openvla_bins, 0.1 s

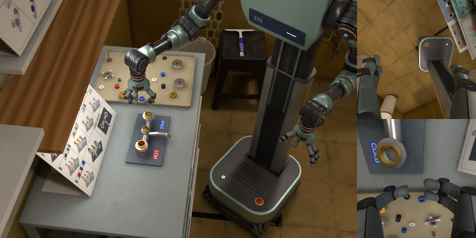R -159 -69 1790, 0 65 76, -100 -6 6, 24, tips 0 -21 130, 12 20 131, -12 20 130. L 460 123 1629, 0 63 77, -72 -54 44, 126, tips 0 75 145, 12 -74 147, -12 -74 147. Base. Camera 2244, -1 -65 -76

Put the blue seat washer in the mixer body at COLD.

127 119 143 128 125 124 48 128 128 128 128 128 128 128 128 128 128 128 128 128 128 128 255 128 128 128 128 128 128 128 128 128 128 128 128
